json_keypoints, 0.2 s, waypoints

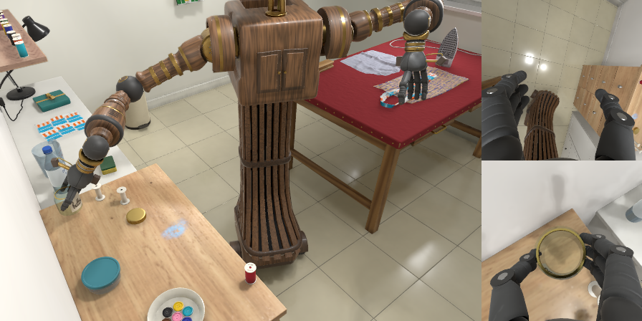R 429 -799 75, -2 -60 -80, -100 4 0, 67, tips 0 -43 145, 23 36 146, 0 41 147, -23 38 147. L 430 364 312, 34 -5 -94, 55 -80 24, 111, tips 0 65 145, 23 -63 147, 0 -63 147, -23 -63 147. Camera 1424 -359 895, -79 12 -60, 17 99 -3
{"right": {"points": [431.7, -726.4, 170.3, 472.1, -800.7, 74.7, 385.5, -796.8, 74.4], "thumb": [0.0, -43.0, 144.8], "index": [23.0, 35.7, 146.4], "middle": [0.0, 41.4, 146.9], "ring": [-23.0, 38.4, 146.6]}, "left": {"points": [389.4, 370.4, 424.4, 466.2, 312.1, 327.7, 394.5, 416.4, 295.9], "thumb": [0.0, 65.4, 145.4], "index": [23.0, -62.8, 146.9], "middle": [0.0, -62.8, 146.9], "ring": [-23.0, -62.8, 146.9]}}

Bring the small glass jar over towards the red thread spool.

{"right": {"points": [441.2, -702.3, 199.7, 478.3, -767.9, 99.6, 406.0, -769.1, 99.6], "thumb": [0.0, -10.2, 136.2], "index": [23.0, 18.3, 143.4], "middle": [0.0, 18.4, 142.9], "ring": [-23.0, 19.8, 143.6]}, "left": {"points": [398.0, 368.8, 413.8, 470.4, 306.1, 320.0, 416.8, 407.3, 286.8], "thumb": [0.0, 58.4, 145.4], "index": [23.0, -58.8, 146.9], "middle": [0.0, -58.8, 146.9], "ring": [-23.0, -58.8, 146.9]}}
